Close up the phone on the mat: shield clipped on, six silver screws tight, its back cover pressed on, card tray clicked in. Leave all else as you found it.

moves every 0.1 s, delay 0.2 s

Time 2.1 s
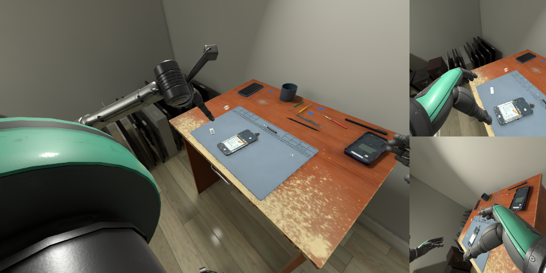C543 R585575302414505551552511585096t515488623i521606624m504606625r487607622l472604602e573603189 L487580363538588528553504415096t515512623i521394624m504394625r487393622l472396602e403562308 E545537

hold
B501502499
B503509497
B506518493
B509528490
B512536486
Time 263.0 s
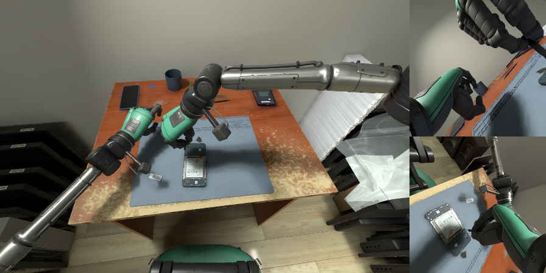C552 R486599320510597523407518466000t515536625i521547622m504552623r491533567l481534562e580530295 L462605350525564573463576447011t517471606i518435608m507456574r490460566l479461560e402586228 E500544

hold
hold
hold
hold
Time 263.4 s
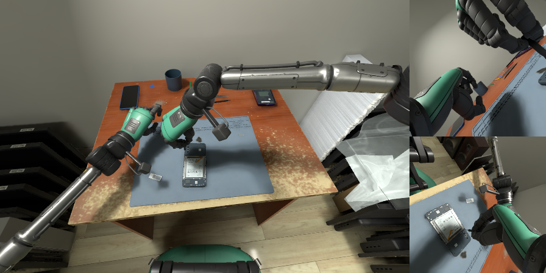C552 R486599320510597523407518466000t515536625i521547622m504552623r491533567l481534562e580530295 L462605350525564573463576447011t517471606i518435608m507456574r490460566l479461560e402586228 E500544

hold
hold
hold
R500499500500501500500
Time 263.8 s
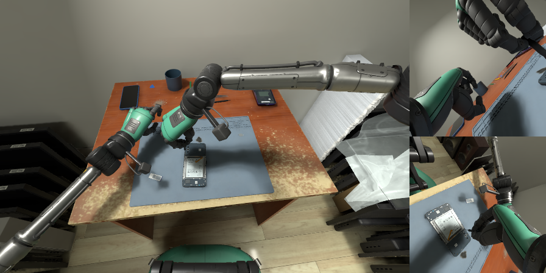C552 R486599320510597523407518466000t515536625i521547622m504552623r491533567l481534562e580530295 L462605350525564573463576447011t517471606i518435608m507456574r490460566l479461560e402586228 E500544

R500497500
R500497500500498500500
R500497500500492500500e499499500
R501498500500484500500
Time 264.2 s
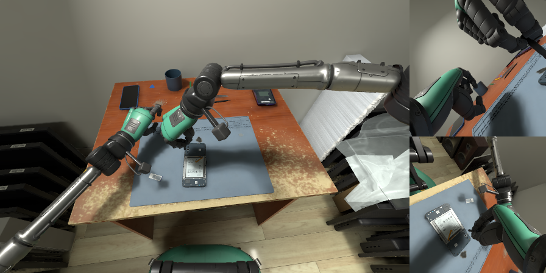C552 R486598320510597523408517466000t515536625i521547622m504552623r491533567l481534562e580529295 L462605350525564573463576447011t517471606i518435608m507456574r490460566l479461560e402586228 E500544

R502499500500475500500
R503500500500466500500
R503500501500458500500e483510505
R503500501500454500500
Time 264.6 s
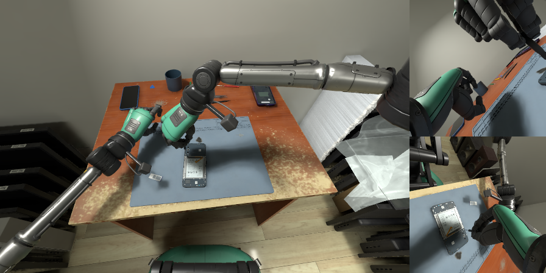C552 R487598320502597525423518439000t515536625i521547622m504552623r491533567l481534562e578533295 L462606350525564573463576447011t517471606i518435608m507456574r490460566l479461560e403586228 E500544

R502500502500454500500
R501499501500460500500e475502504
R501500501500469500500
hold
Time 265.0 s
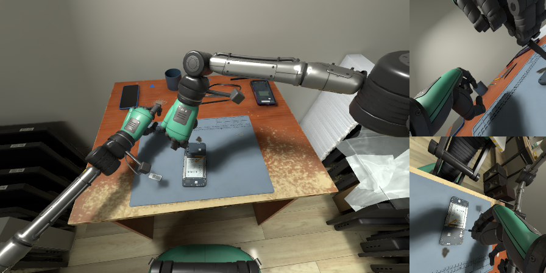C553 R485604321487597521473517405000t515536625i521547622m504552623r491533567l481534562e567541299 L460611350524564573463576446011t517471606i518435608m507456574r490460566l479461560e401592228 E500544

R501501500500497500500
R501501500500505499500
R500501500500508499500
R500501500500508500500
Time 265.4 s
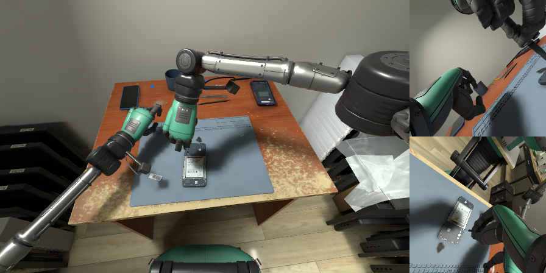C552 R488598321485597520483517403000t515536625i521547622m504552623r491533567l481534562e567535297 L462605350525564573463576447011t517471606i518435608m507456574r490460566l479461560e402586228 E500544

R499500500501506500500
R500500499501503500500
hold
hold
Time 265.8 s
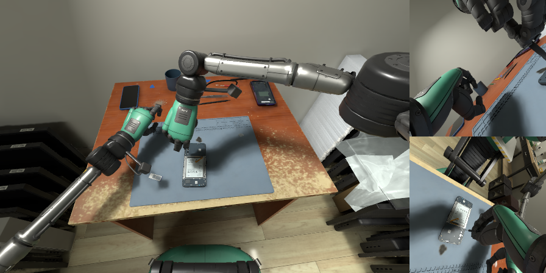C552 R487599321487597522475518405000t515536625i521547622m504552623r491533567l481534562e568535297 L462605350525564573463576447011t517471606i518435608m507456574r490460566l479461560e402586228 E500544

hold
R500499500500502500500
R500499500500504500500
R500499500500505500500
R500500500500504500500
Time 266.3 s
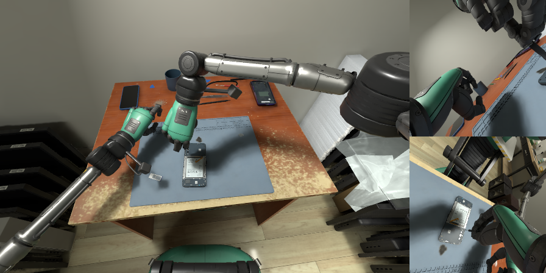C552 R487599321487597522473518405000t515536625i521547622m504552623r491533567l481534562e569535297 L462605350525564573463576447011t517471606i518435608m507456574r490460566l479461560e402586228 E500544

hold
hold
hold
R500499499500502500500
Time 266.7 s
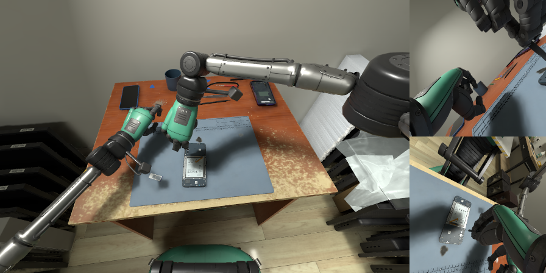C552 R487599321488597522469518407000t515536625i521547622m504552623r491533567l481534562e569535297 L462605350525564573463576447011t517471606i518435608m507456574r490460566l479461560e402586228 E500544

R500499499500504500500
R500499500500505500500
R500500500500504501500
hold
R499500499500501500500
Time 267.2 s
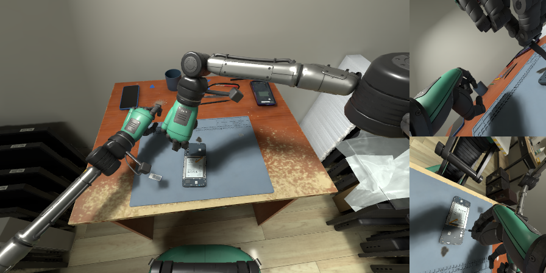C552 R487599321489597523464518408000t515536625i521547622m504552623r491533567l481534562e570535297 L462605350525564573463576447011t517471606i518435608m507456574r490460566l479461560e402586228 E500544

hold
hold
hold
R501501500
